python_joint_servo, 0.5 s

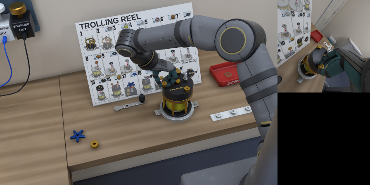R joints -2 49 42 79 -56 95 145, 490 137 960, 1 1 -100, -4 -100 -1, 10, tips 10 27 104, 20 50 105, 6 51 105. Torso joints 579. Base. Camera -220 350 1658, 70 -13 -70, -23 -97 -6
arm.servo_j([-0.038, 0.853, 0.738, 1.371, -0.978, 1.651, 2.538])
arm.gripper.move(0.010)
arm.move_thumb(0.010, 0.027, 0.104)
arm.move_index(0.020, 0.050, 0.105)
arm.move_middle(0.006, 0.051, 0.105)
torso.move(0.579)
base.move(0.000, 0.000, 0.000)

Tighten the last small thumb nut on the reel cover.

arm.servo_j([0.090, 0.693, 0.821, 1.682, -1.167, 1.368, 2.237])
arm.gripper.move(0.013)
arm.move_thumb(0.010, 0.025, 0.104)
arm.move_index(0.020, 0.051, 0.105)
arm.move_middle(0.006, 0.052, 0.105)
